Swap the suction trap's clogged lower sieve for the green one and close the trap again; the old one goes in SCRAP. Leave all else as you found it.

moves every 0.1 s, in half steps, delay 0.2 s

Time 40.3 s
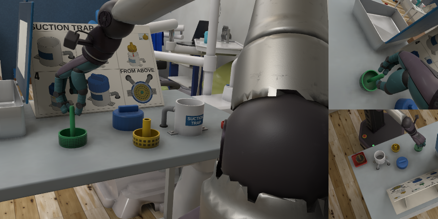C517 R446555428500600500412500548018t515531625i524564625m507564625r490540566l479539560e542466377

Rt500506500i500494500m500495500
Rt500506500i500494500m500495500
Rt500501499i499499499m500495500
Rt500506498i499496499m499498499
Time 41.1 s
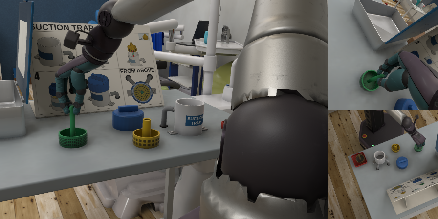C517 R446554428500600500412500548004t515537625i524556626m506556625r490540565l479539559e542466377

R501458498i499495498l500501498
R502430499r500501498
R502408499e517484476
R504398499e518484474
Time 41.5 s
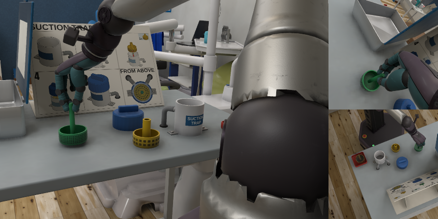C517 R446550428500600500412500548003t515538625i524557626m506556625r490540561l479540556e543464375

R512396501500502500500e521484473
R538414511501506502500l500500499
R569436522501512502500r499501499
R597464533503516505500t501507498
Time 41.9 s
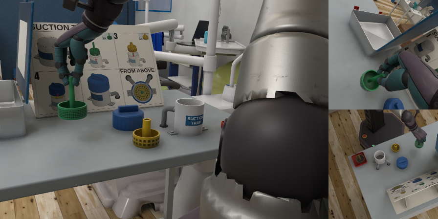C517 R447533428500600501412499548003t515538625i524557626m506556625r491541561l479540555e547461370

R612484539505518506500
R619496541505518506500r500500499
R623498542507520506500
R621498542505520506500e565512463
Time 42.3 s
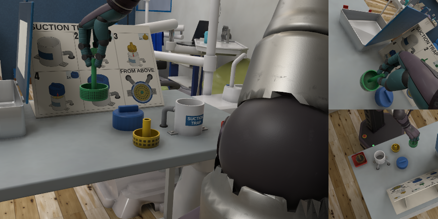C517 R464527434497600503418496556003t514538625i524557626m506556625r490542560l478540554e558459362

R621500542507520506500
R621500542505520506500
R623500542505520506500
R621498542505520506500
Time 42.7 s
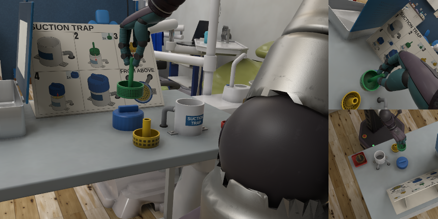C517 R485527442494600507425490566003t514538625i524557626m506556625r490541559l478540554e569462356

R619500541507520506500
R614502538507520506500
R604506535507518506500
R576516525
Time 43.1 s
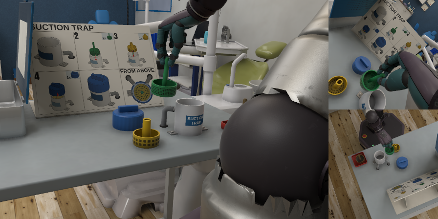C517 R504527449491599510433486573003t514538625i524557626m506556625r490541559l478540554e575464352

R545528515501506502500
R519524506
hold
R499502498501500498500
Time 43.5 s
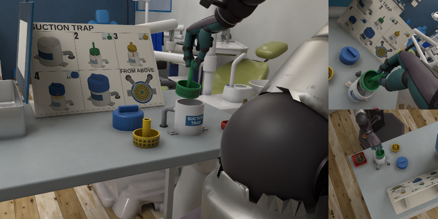C517 R519530455489598514440482578003t514538625i524557626m506556625r490541559l478540554e582469350

hold
hold
hold
hold
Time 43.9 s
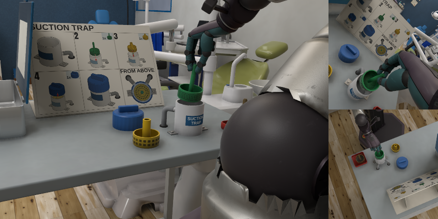C517 R520531455489598514440483578003t514538625i524557626m506556625r490541559l478540554e582468350

hold
R496498499
hold
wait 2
R503508497501500502500i498494498l501500499
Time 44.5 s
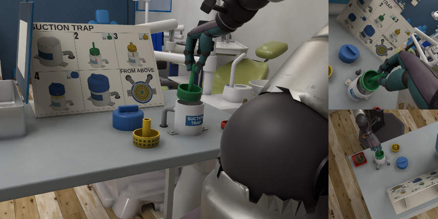C517 R519531455490598514440483578003t514538625i524557626m506556625r490541559l478540554e581468350

R506514493501500504500
R507516490501500504500
R507508490
R506504487500500500500e510506493
R505500489497500497500
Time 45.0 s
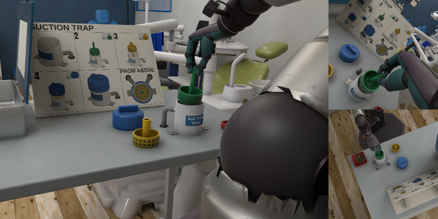C517 R520533454488598514440481578003t514538625i524557626m506556625r490541559l479540554e583470350

R498502499488500490500
R490504512480500484500
R484510520477500481500
R482512520477500481500
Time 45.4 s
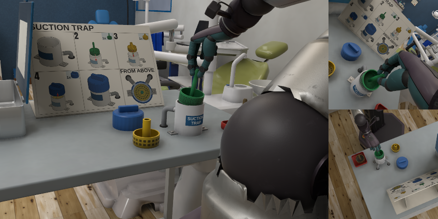C517 R521534453490599510440486579003t514538625i524557626m506556625r490541559l479540553e581469351

R488508511483500487500
R493502504
hold
hold
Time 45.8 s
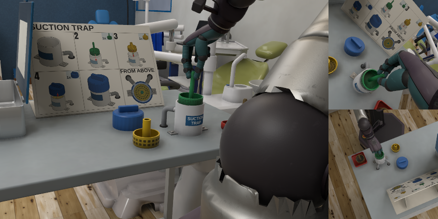C517 R518536456500600497439502579003t514538625i524557626m506556625r490541559l479540553e575468359

hold
R498512499
R498528501
R496546501
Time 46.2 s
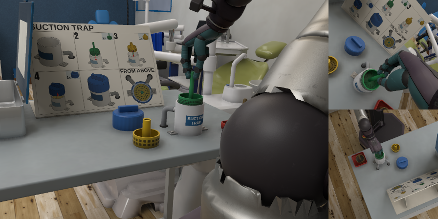C517 R518536456501600497439503579003t514538625i524557626m506556625r490541559l479540553e574468359

R498554499
R499554498
R501552498
R499540498
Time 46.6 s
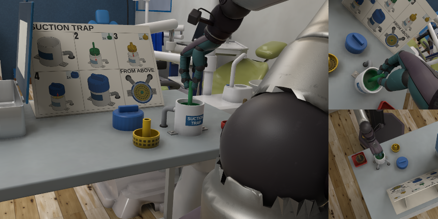C517 R518545456501600497439503579003t514538625i524557626m506556625r490541559l479540553e575470362

R501530498
R499514498
hold
hold
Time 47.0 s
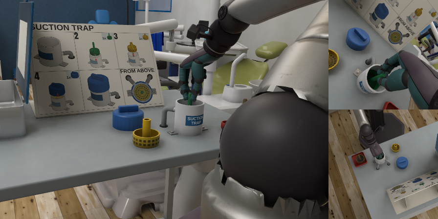C517 R518551457501600497439503579003t514538625i524557626m506556625r490541559l479540553e575471363

R501500498
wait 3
R501498498t501504499i500497499m500499500
Rt500499500i500499500m500499500
Rt500498500i500502500m500502500
R499496498t500496500i500504500m500505500
Rt500490499i500511499m500512500r500500502l500500502
R499492498t501485499i499516499m500517500r500499504l500500503e502502499
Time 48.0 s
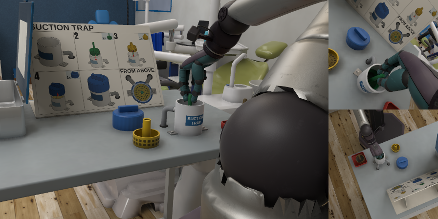C517 R518552457501600497439503579007t514536625i524558626m506557625r490541559l479540553e575471363

R499478498t501488500i500512500m500511501r500499505l500500503e502498494
R497462495t501494500i500505500m500505500r500499503l500500502e499492489
R486446485500498500500r500500502l500500502e495480482
R469442472502494501500r500500502e490474476
